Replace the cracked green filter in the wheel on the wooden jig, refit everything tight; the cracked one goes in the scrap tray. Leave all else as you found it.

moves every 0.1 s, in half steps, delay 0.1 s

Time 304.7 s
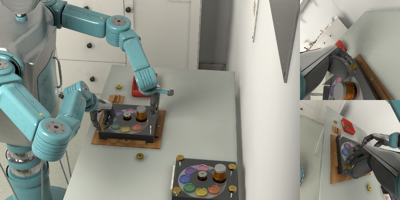C534 R455770607500600500571500570017t515531624i524563625m507563625e430713517 L501770633500600500489500401022t515472624i524435625m507435625e468708671

R500498500498446500500t500499500i500502500m500502500 L500500500500554500500t501488497i499504498m500504498
R500498500500432500500t499498500i500503500m500503500 L500500500500568500500t501489497e513470543
R500500500500426500500t499497500i500503500m500504500 L500500502500574500500
R502500500500424500500i500502500 L502498502500576500500t500490497i500506499
R502500502500420500500t500498500 L502500500500578500500t500488497m499503499
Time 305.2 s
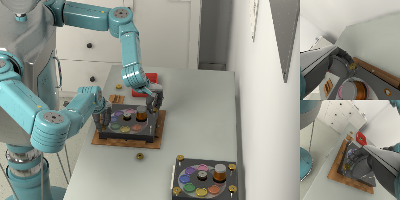C534 R455770607500600500528500596024t515527624i524567625m507567625e431704516 L501770633500600500441500419017t516469624i523436625m507438624e471704680

R502500502500416500500i500501500 L502500500500582500500
R500500500500410500500t500499500 L502498500500590500500t501486496i499508498m500505498
R498498500500400502500t500499500 L502500500500600500500
R498498502500390502500 L502500500498608502500e495474591
R498500502502384500500 L500500500498614502500
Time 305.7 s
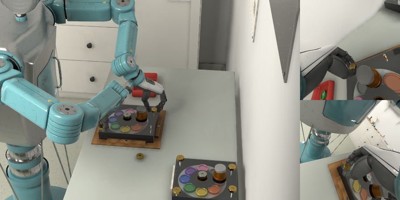C534 R455769607500600499458501591027t515526624i524568625m507568625e439704524 L501770633500600501402500478016t515468624i524437625m506438624e472699697

R500500500502384500500e555506588 L500500500500614500500e484478585
R500500500500394500500 L500500500500606500500
R500500500498406500500 L498500498500594502500
R498502500498422498500e528496563 L498500498498578502500e494468515
R500500500500434498500 L498500498498566500500
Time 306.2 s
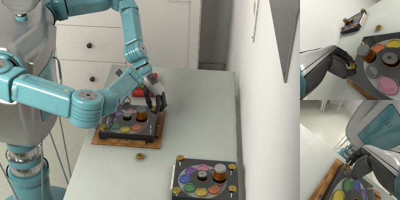C534 R455769607499600500401499510027t515526624i524568625m507568625e452707545 L501770634500600501431499572016t514468624i524437625m507438624e469693715

R500500498500440498500 L498500498500560500500
R500500500498444500500 L498500498500556500500e500512502
R500500500498448500500 L498500498500554500500e500558516
R500500500500446500500t500502500i500498500m500498500 L498500498500558500500t503487496e498586518
R498502500500432500500t500504499i499499500m500498499 L498500498500568502500e500590498
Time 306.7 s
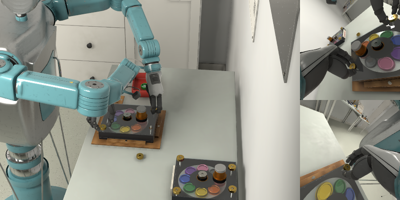C534 R455769607499600500409499459027t515526624i524568625m507568625e456705556 L501770634501600501476500597016t514468624i524437625m507438624e468693717

R500502500500428498500t500502500m500498500 L498500498500574502500t503490497i499506498m499504499
R500502500500452498500t500504500i500496500m500495500 L496500499498550500500t500496499i500502499m500501499
R498502500500490500500 L496500499500514500500t499500500i500499500m500499500
R498500500500534500500t500503500m500499500e498500486 L496500499502468500500t499501500m501498500
R500500500500566500500i500501500m500499499 L498498500502436500500t500501500i500498500m500498500e497450525
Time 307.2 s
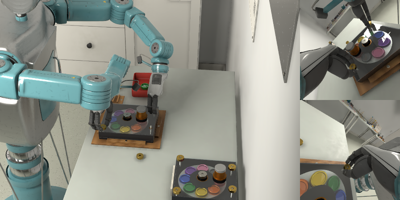C534 R455770607500600500429500430019t515530624i524563625m507564626e457704562 L501770633500600500511500599019t514470624i524436625m506437624e469707714

R500500500500576500500t501508498i499499499m500496498 L498498500500426500500t501502500i500497500m500497500
R500500498500570500500t502510497i499497499m500495498 L498498500500430500500i500497500m500497500e496456515
R500500498500568500500t502510497 L498500500500432500500
R500500498500568500500t503511496i499496499m499495498e486504451 L500500500500432500500
R500500498500570500500t503512496i499495499 L500498498500430500500
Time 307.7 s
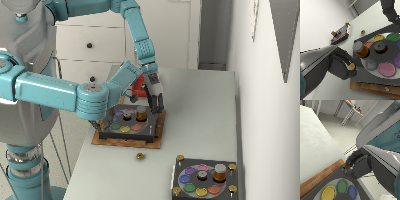C534 R455770607500600499402500480017t514531624i524564625m507563625e455706553 L501770634500600501456499590024t514472624i524433625m507433624e468696719

R500500498500576500500t503513496m499494498 L502498498498422500500
R498498498502588500500i500494498e467500430 L502498498498410498500t500501500
R498498498502602500500t502513496m500494498 L502498498500398498500t500502500i500499500m500500501
R500500498500612500500i499494498e449492414 L502498498500388498500m500499501
R500500500500616500500 L500500500500384500500
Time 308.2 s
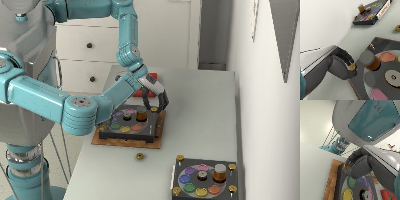C534 R455770607500600499414500552016t515531624i524563625m506562625e448706537 L501769633499600500407499536025t514473624i524432625m507433624e470701713

R500498500502614500500 L500500500500386500500t501501500e510524402
R500498498502604500500 L500500500502394500500
R500498500502594500500 L500500500502404500500
R498500502502586500500e466496468 L498504500500414502500e495512426
R498498500500580500500 L498502500500420500500e495488428
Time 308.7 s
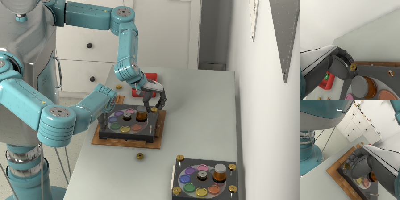C534 R455770607500600500501500600016t515532623i523563625m506562625e435702519 L501769633500600500422499438028t515474624i524432625m507432625e471708690

R498498500500578500500e478532485 L500500500502422500500e492480435
R500500502500576500500 L500500500500424500500t500498500i500503500m500502500e490490441
R500500502500574500500 L500502500500428500500t500497500i500501500m500501500
R502500502500566500500t501510498i500496499m500496499 L500502500500436500500t500493499i499503500m500504499
R502498502502540500500t500503500i500499500m500499500 L500502500500462500500t500496500i500504500m500505500
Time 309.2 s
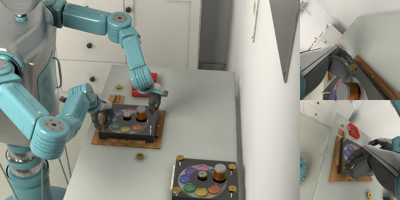C534 R455770607499600500563500577016t515531624i523563625m506562625e430710516 L501770633500600500479500402024t515472624i524433625m507433625e469706675

Rt500500499i500501500m500501500 L500500500t500500501i500504500
Rt501500499i500502500m500502500 Lt500499500i500500499m500499500
R502500500498500500500t501499500i500503500m500502500 Lt501494498i499501499m500500499
R500502500t501499500i500503500m500503500 L500502500500502500500t501490497i499503499m499502498
Ri500501500 Lt501493498i500502500m499501499
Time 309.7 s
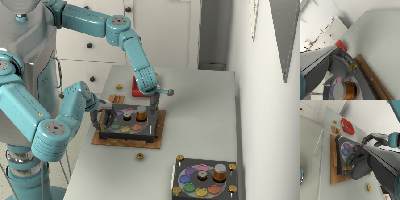C534 R455770607500600501572500570022t514528624i524565625m506564625e430713517 L501770633500600499490499401018t515470624i523436625m507437624e468708671

L500500502t501493498i500504499m500502499
R500500500500482500500i500499500 L500500502500518500500t501491498i500505499m500503500
R500498500500456500500 L502498502500544500500t501489497i499505499
R500498500498436500500 L502498502500564500500t501488497i499506499m500503499e513478539
R500498500500428500500t500499500i500501500m500502500 L502500502500570500500t501487496i499506498m500504498
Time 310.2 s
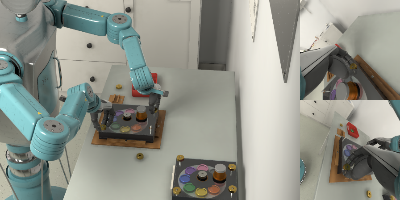C534 R455770607500600500556500583023t515528624i524565625m506566625e430711516 L501770633500600500469500405016t515469624i524436625m506439624e469707674

R502498500500426500500t500498500i500502500 L502500502500574500500
R502498500500424500500 L502500500500578500500t501486496i499507498m500504499
R502500500500418500500i500502501 L502498500500582500500e509470557
R500500502500412500500t500499501 L502498500500588500500t502486496
R498500502500404502500m500501500 L502500500500596500500e502470576
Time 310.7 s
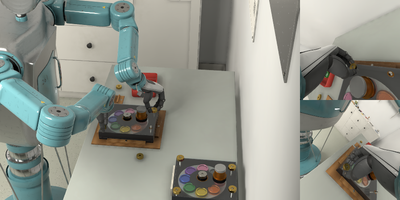C534 R455769607500600499490501600027t515526624i524568625m506568625e434702519 L501770633500600500415500447016t515468624i524437625m506439624e472701687

R498500502500394502500 L502500500498606500500
R498500502502386500500 L500500498498614502500e491474592
R500500500502382500500e557510586 L500500498500616502500
R500500500500388500500 L500500498500610500500
R500498500498400500500 L498500498498600500500
